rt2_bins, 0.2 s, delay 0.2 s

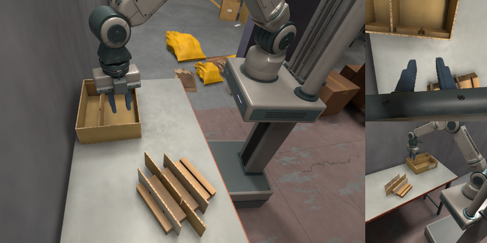R 597 268 176, 0 0 -100, -94 -33 0, 30. Base. Camera 500 728 576, -14 -70 -70, -99 9 11

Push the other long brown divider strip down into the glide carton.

0 106 160 128 128 128 137 185 128 128 128
